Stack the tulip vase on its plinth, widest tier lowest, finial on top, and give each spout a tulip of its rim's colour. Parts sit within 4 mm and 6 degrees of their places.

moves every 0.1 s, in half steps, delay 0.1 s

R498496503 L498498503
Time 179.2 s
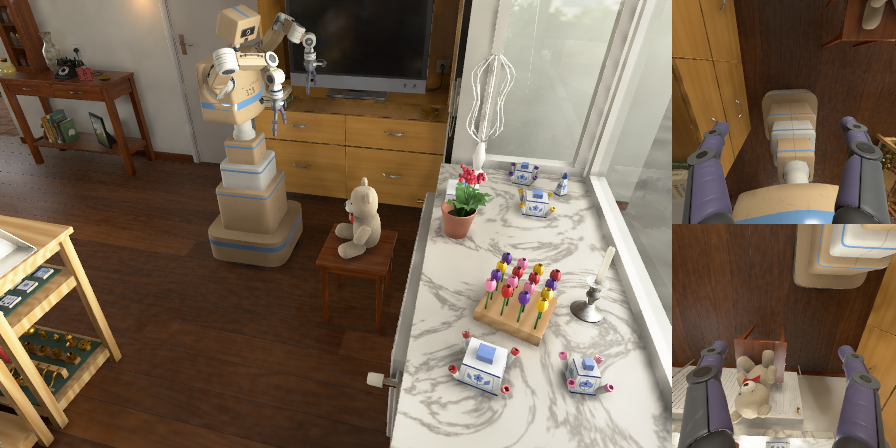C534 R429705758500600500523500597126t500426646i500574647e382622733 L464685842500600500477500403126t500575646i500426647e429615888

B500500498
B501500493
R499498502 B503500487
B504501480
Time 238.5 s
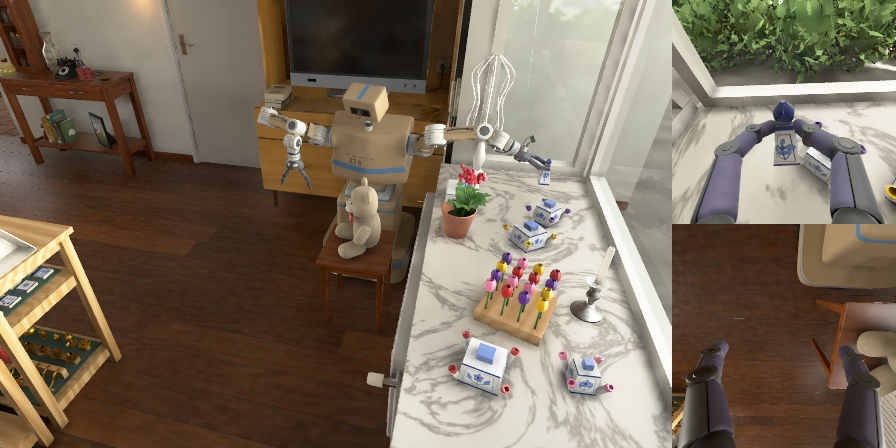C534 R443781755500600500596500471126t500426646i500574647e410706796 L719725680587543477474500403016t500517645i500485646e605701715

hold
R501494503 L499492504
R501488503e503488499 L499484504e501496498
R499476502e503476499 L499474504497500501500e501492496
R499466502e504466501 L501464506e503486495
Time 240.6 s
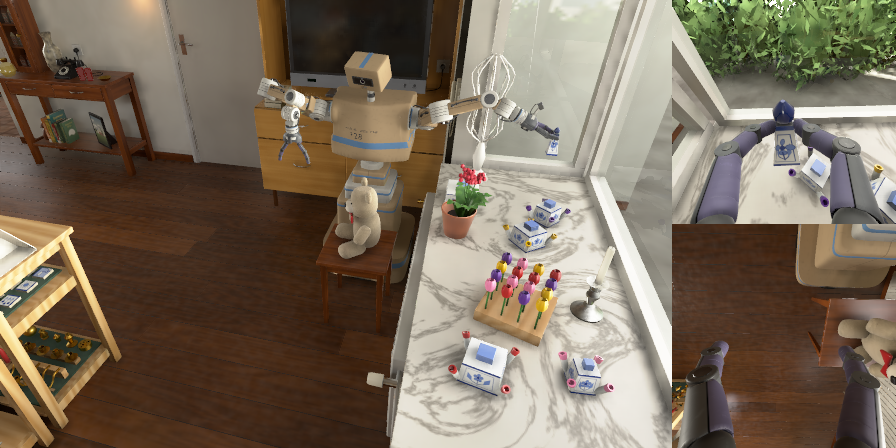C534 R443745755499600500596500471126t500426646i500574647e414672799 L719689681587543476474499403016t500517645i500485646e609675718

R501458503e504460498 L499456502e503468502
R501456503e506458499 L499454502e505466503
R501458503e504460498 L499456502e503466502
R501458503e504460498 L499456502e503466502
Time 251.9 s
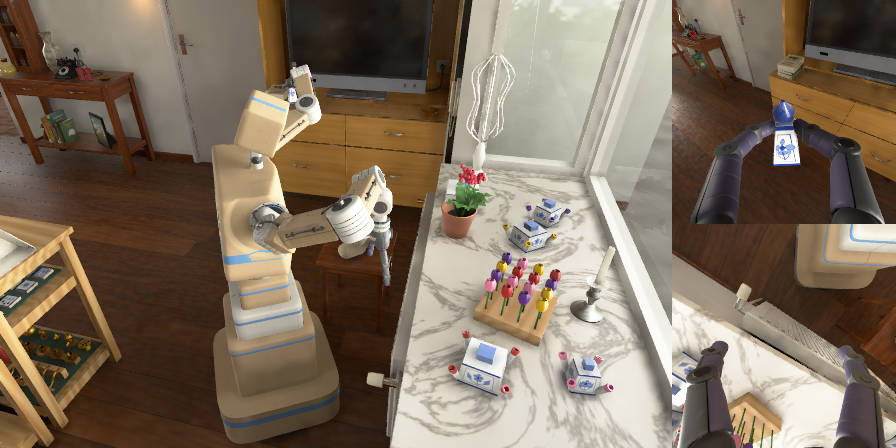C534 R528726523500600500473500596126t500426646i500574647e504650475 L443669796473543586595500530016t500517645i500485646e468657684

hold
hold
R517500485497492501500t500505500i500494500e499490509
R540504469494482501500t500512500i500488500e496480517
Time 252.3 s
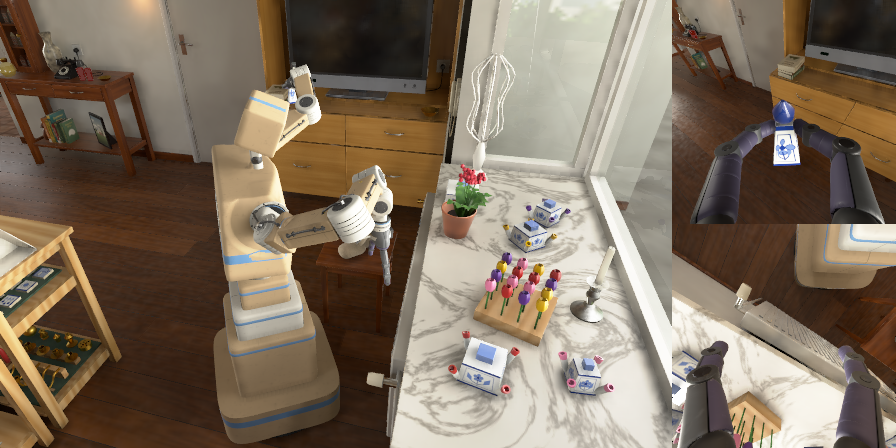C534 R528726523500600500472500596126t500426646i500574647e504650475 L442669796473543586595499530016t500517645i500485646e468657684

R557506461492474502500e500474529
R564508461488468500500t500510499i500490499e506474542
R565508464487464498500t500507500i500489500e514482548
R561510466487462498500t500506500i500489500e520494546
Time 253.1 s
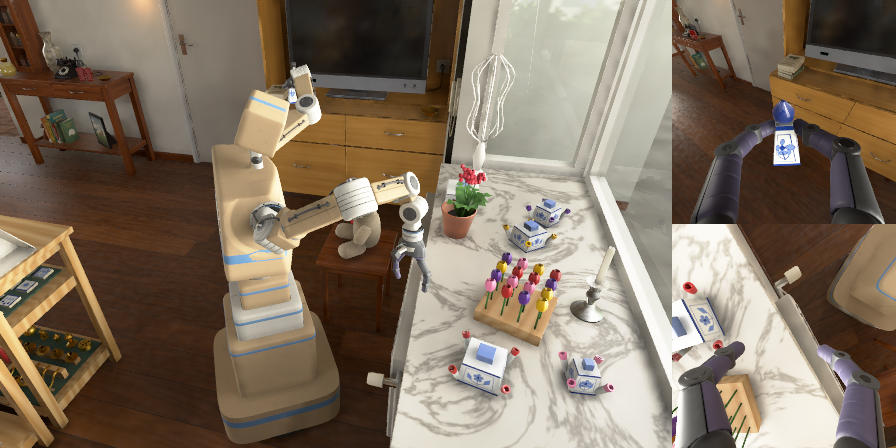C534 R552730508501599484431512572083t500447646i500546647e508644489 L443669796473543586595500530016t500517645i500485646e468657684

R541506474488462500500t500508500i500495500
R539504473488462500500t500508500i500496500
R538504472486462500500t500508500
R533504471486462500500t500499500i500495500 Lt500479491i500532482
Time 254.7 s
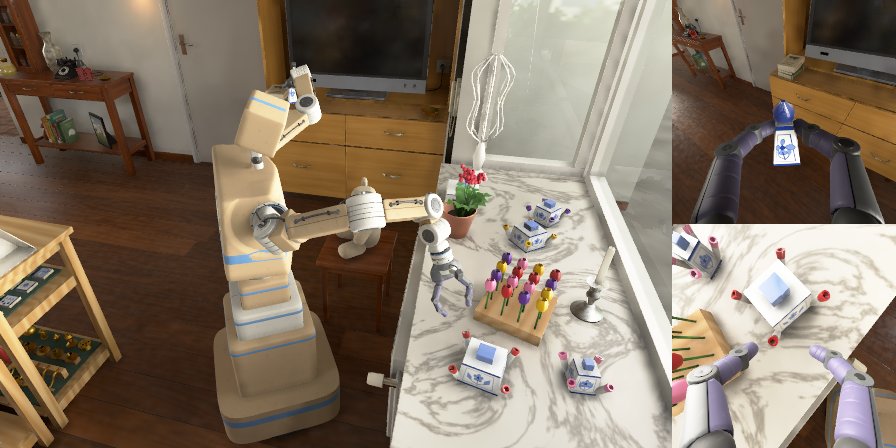C534 R582734484530589465408517464060t500461646i500538646e514655489 L443669796473543586595500530016t500517645i500485646e468657684

R524502463487464501500e498526470
R523504462488462500500e497528465
R524504460488462500500e494528462
R523506458486462500500e493532464
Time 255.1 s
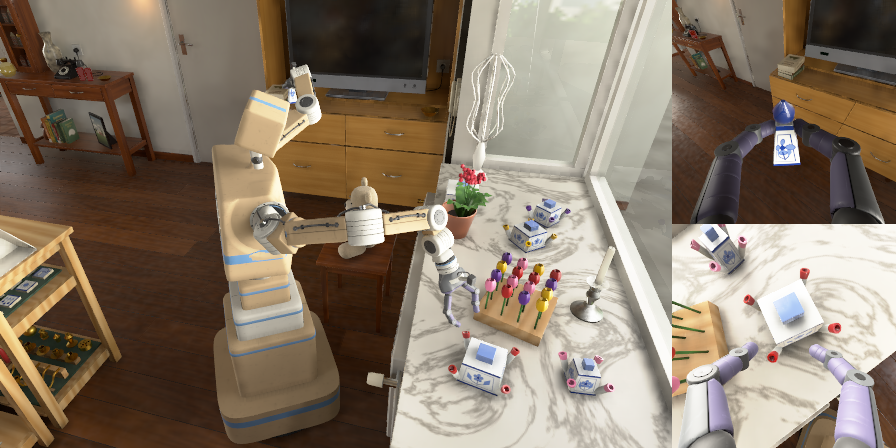C534 R587735476538586466421511439060t500461646i500538646e513660481 L443669796473543586595500530016t500517645i500485646e468657684

R524506456486462500500e490532465
R522510455487462501500e491536466
R521514457490466501500e493534471
R518518462491472499500e495532478
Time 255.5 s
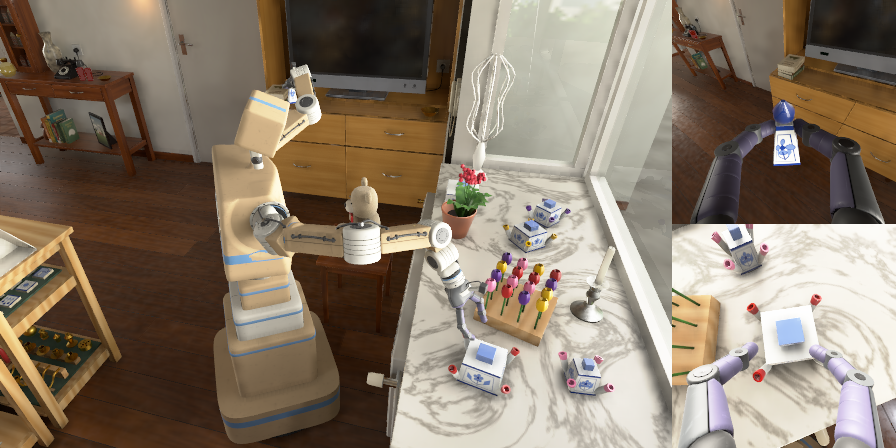C534 R593737467546583470440504420060t500461646i500538646e511666473 L443669795473543586595500530016t500517645i500485646e468657684

R513518473493478500500e497528486
R507516483496486499500e500520493
R502510494498492499500
R499504497
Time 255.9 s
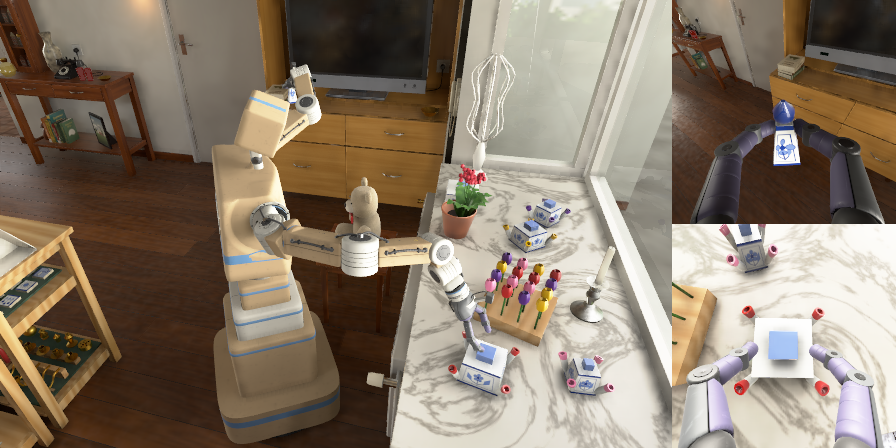C534 R596742462550582473452500412060t500461646i500538646e510672469 L443669795473543586595500530016t500517645i500485646e468657684

hold
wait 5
R497496501
R496494499
hold
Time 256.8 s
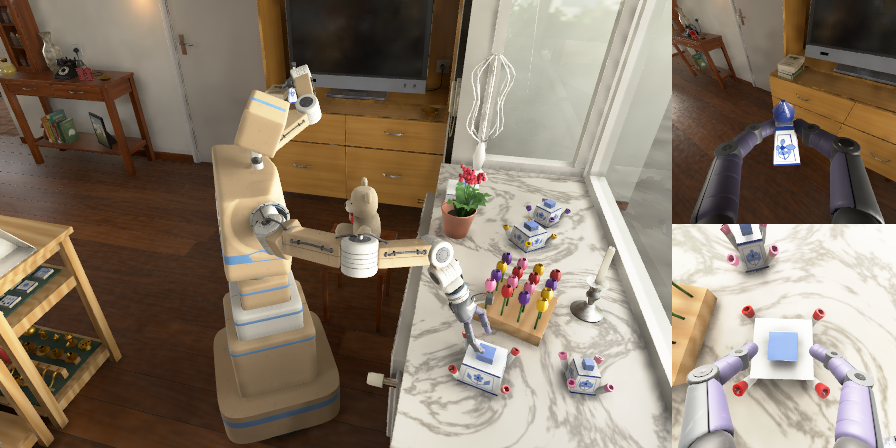C534 R596742462550582473452500412060t500461646i500538646e509672468 L443669795473543586595500530016t500517645i500485646e468657684

hold
R497496501
hold
R497500501
R502518501498498499500
R506534499
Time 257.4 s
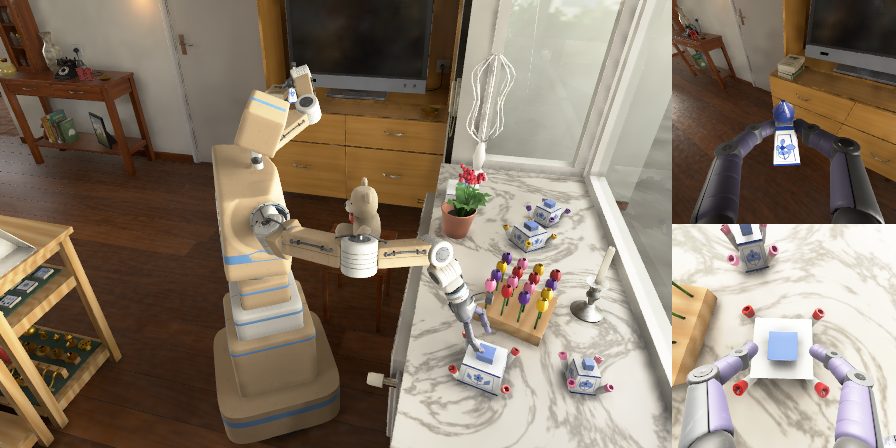C534 R596742462550582473453500412060t500461646i500538646e509672468 L443669795473543586595500530016t500517645i500485646e468657684

R507540497
R506538494
R503534495e511530509 Le500500500
R502528497
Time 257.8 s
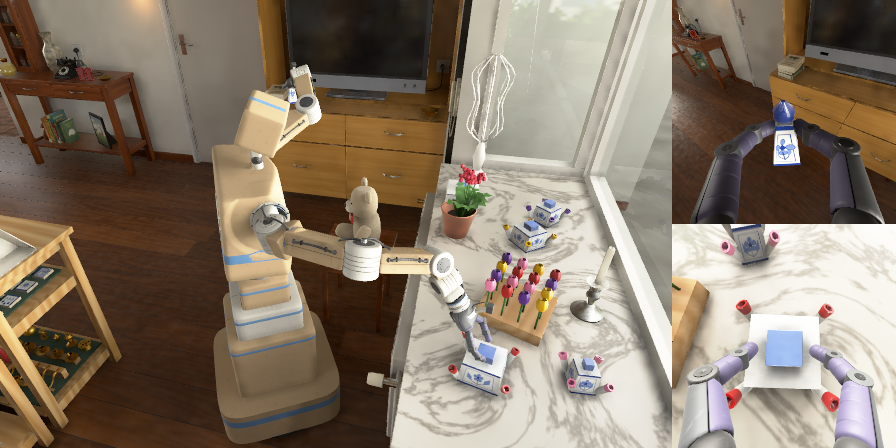C534 R598751461551582473453500412060t500461646i500538646e511676470 L443669795473543586595500530016t500517645i500485646e468657684

R501516498500500500500
hold
hold
hold
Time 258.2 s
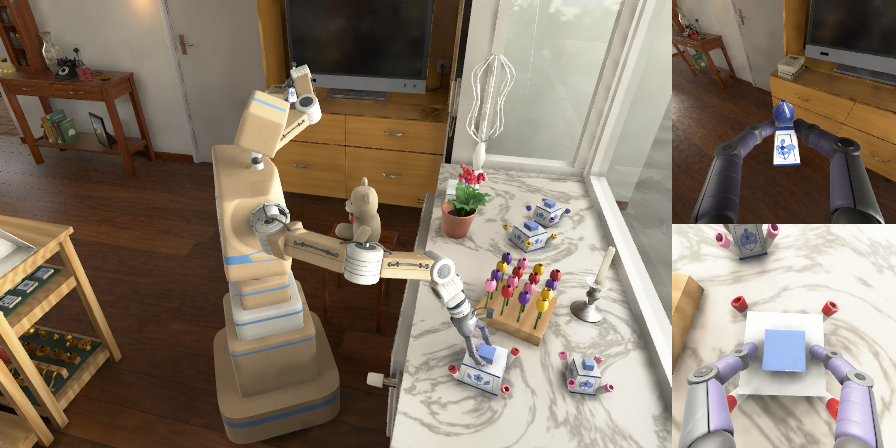C534 R599754461550582473453500412060t500461646i500538646e512679470 L443669795473543586595500530016t500517645i500485646e468657684

Rt500505500i500495500
hold
Rt500505500i500495500
Rt500505500i500495500
Rt500505500i500495500
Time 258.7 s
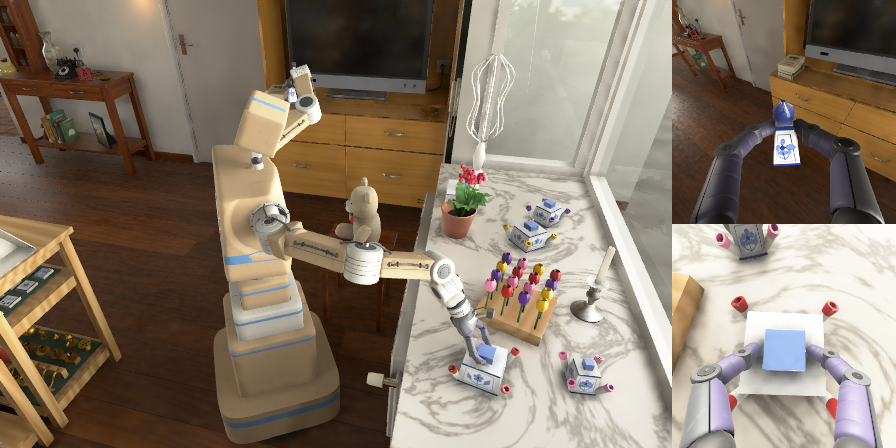C534 R599754461551582473453500412051t500466646i500534646e512679470 L443669795473543586595500530016t500517645i500485646e468657684

Rt500505500i500495500
Rt500504500i500495500
Ri500494499
Rt500512497i500481495
Rt500520493i500470489
Rt500523492i500467487
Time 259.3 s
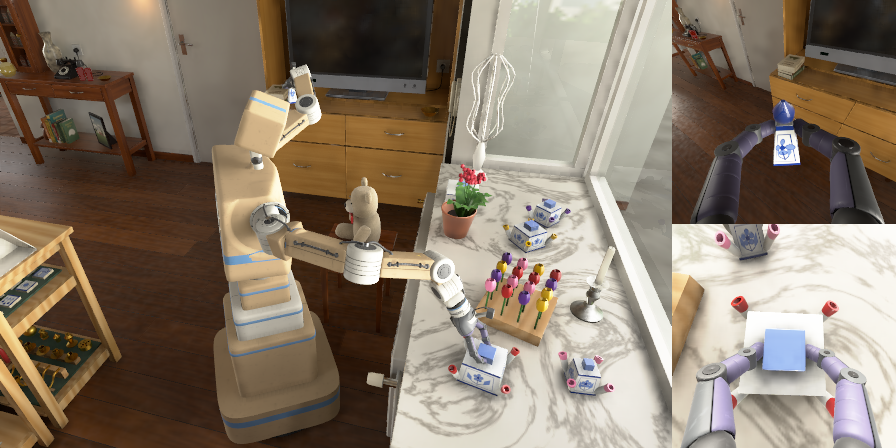C534 R599754461551582473453500412040t500472646i500529646e512679470 L443669795473543586595500530016t500517645i500485646e468657684

Rt500524491i500466486
Rt500523492
hold
R496496499
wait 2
R496472499
R497446501
R502418501501498498500
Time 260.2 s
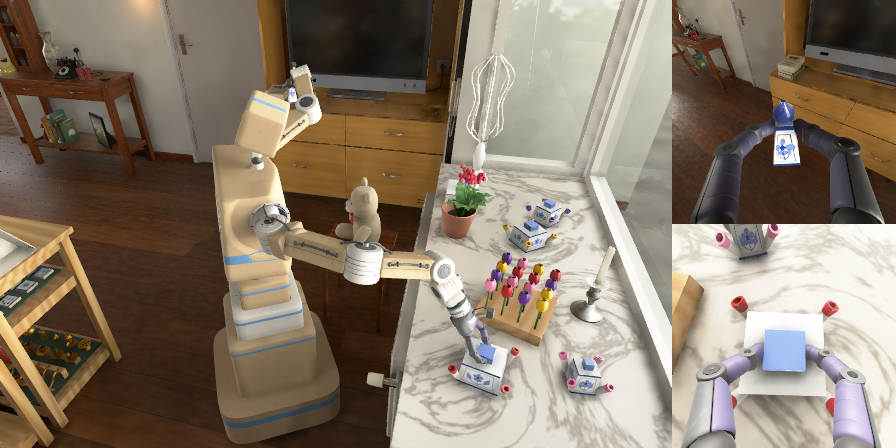C534 R598753461550582473453499412039t500472645i500528646e511679470 L443669795473543586595500530016t500517645i500485646e468657684

R500402500500496500500
R504388498498494499500
R508384496498494499500
R513380492500494500500
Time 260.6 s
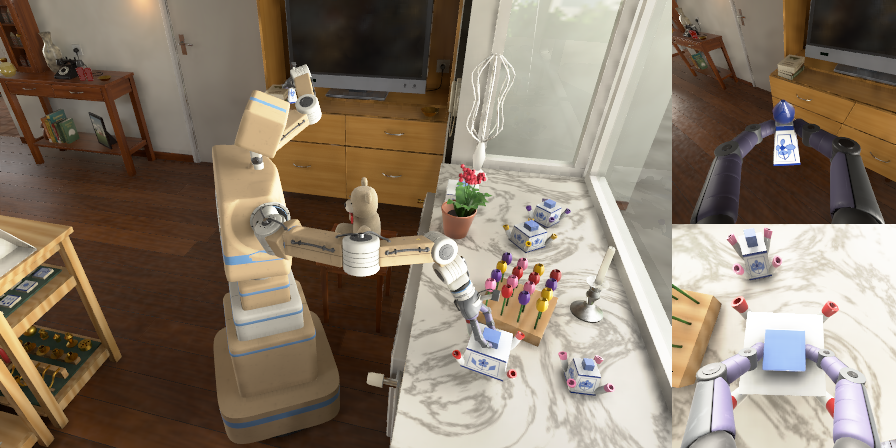C534 R599735460551582474456500410039t500472645i500528646e510671470 L443669795473543586595499530016t500517645i500485646e468657684

R513384492500496500500
R505396492500496500500
R494412494498496499500
R477430495
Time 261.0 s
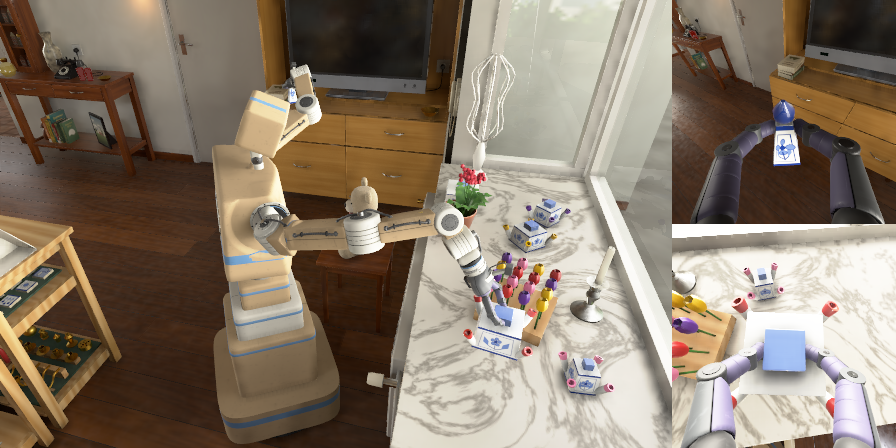C534 R603712458552582477459500409039t500472645i500528646e513661480 L443669795473543586595500530016t500517645i500485646e468657684

R461442498498498499500
R444454501
R433460507500498500500
R441470506500498500500
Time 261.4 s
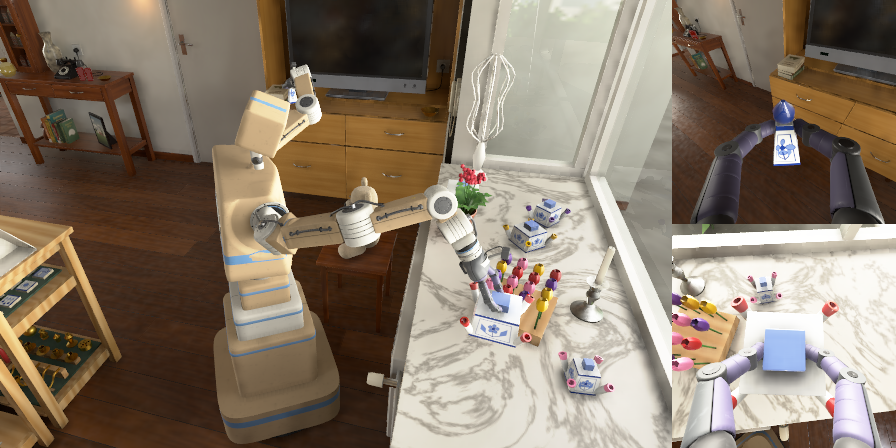C534 R596700458553582477461500408039t500472645i500528646e507654475 L443669795473543586595500530016t500517645i500485646e468657684

R455480506e473490472
R475488505e487490491
Re498494503
hold
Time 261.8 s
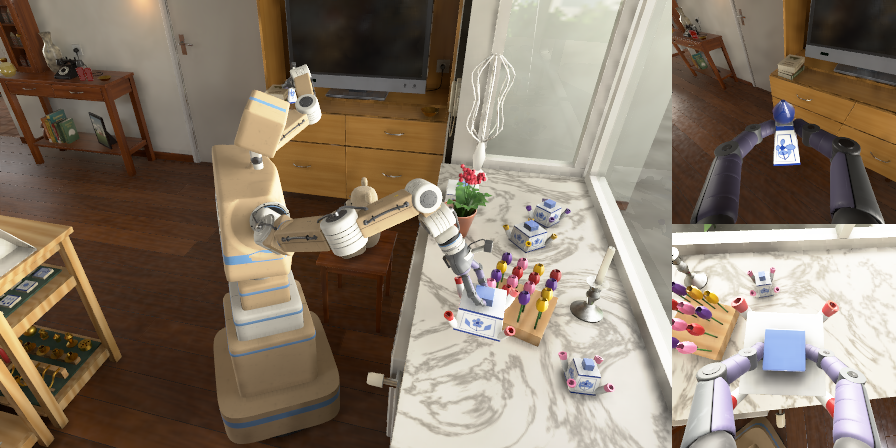C534 R587697459553582478462499407039t500472645i500528646e500652467 L443669795473543586595500530016t500517645i500485646e468657684

hold
R494494501
B502498505
B505496514
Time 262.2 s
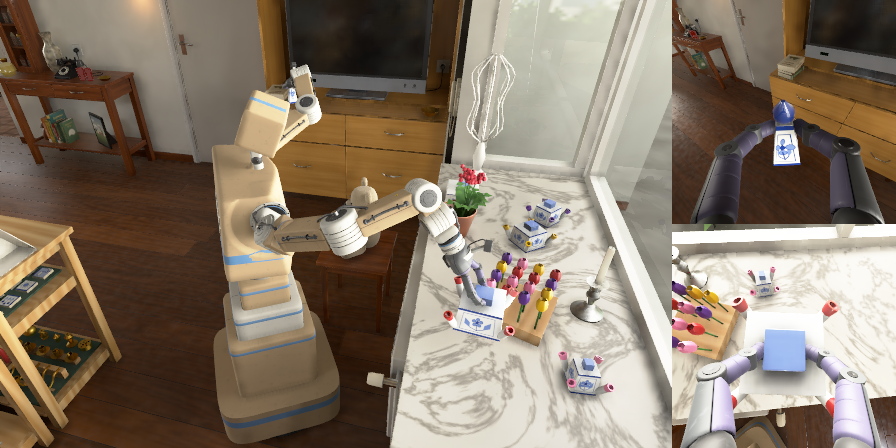C534 R587697459553582478462500407039t500472645i500528646e500652467 L443669795473543586595500530016t500517645i500485646e468657684

B509493524
B512490533
B516487542
B519485550
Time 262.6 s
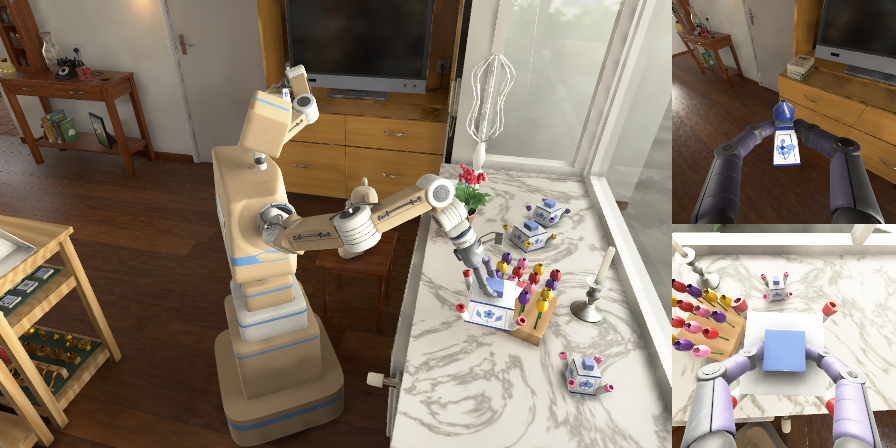C534 R598697468554582481468500405039t500472645i500528646e511652471 L432669794468543584593500536016t500517645i500485646e465657685

B523483559
B525482566
B527480571
B529478575
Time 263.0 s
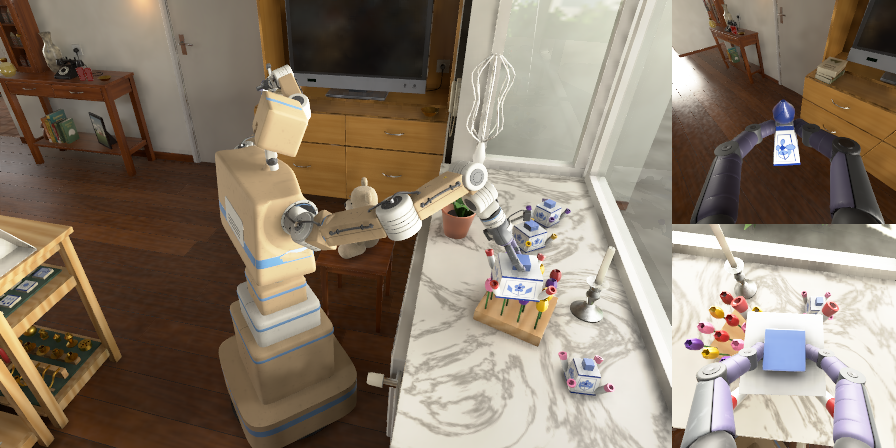C534 R625697495557582491484500401039t500472645i500528646e538652483 L407669789454543578586500551016t500517645i500485646e457657687

B531477579
B532477582
B532477583
B532477582
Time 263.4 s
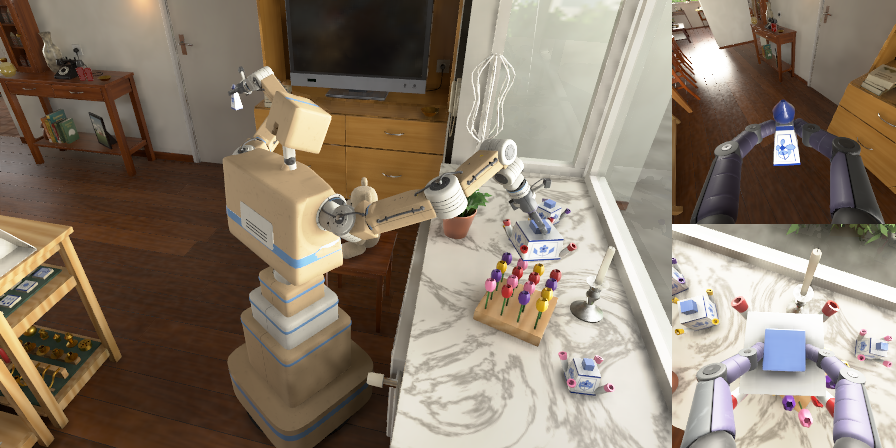C534 R653697539557582504508500400039t500472645i500528646e571652507 L373669775437543565572499570016t500517645i500485646e446657687

B532477582
B531478579
B530479576
B528480571
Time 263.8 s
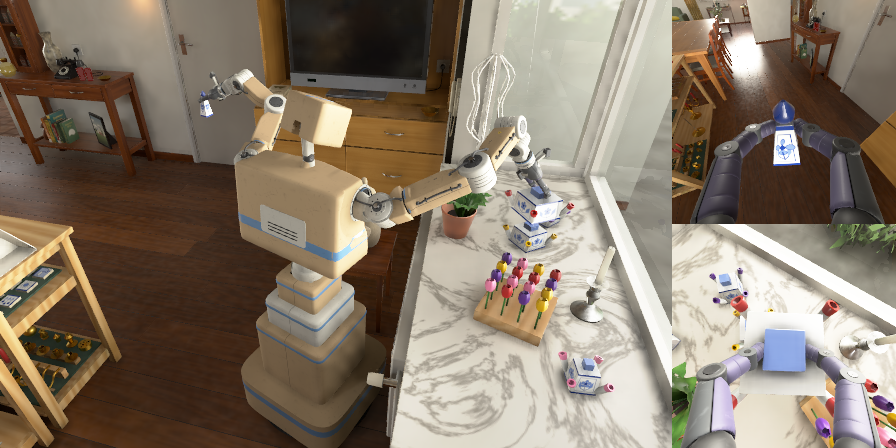C534 R671697589555582517531500405039t500472645i500528646e599652539 L343669753424543548553499585016t500517645i500485646e434657684

B525481565
B522483559
B518486549
B516488542
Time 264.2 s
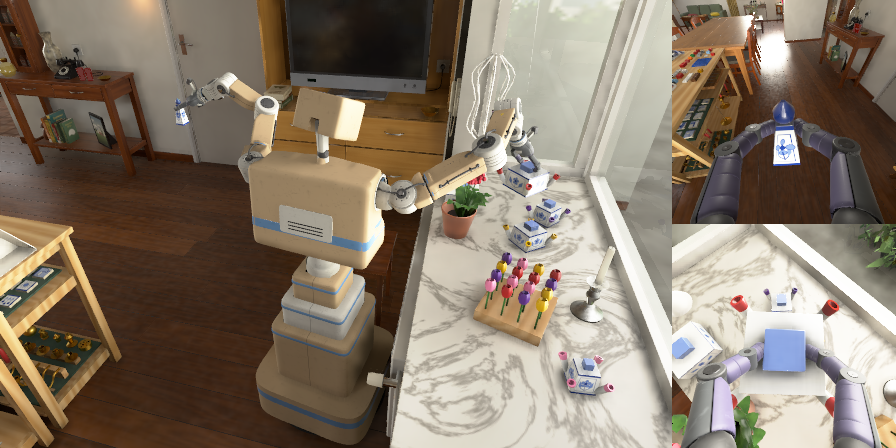C534 R676697633550582527549499413039t500472645i500528646e615652570 L323669730416543533536500593016t500517645i500485646e426657680

B512490533
B508493523
B505496513
hold
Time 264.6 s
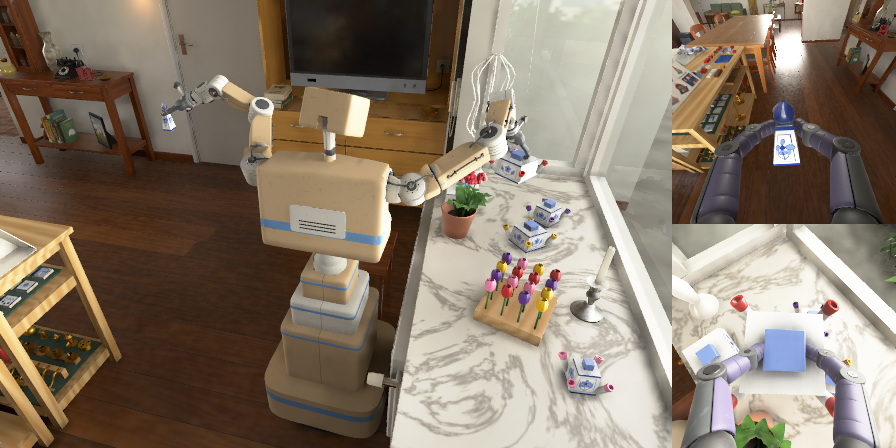C534 R675697656547582532557499418039t500472645i500528646e621652587 L314669716413543524526500596016t500517645i500485646e422657677

hold
hold
hold
hold
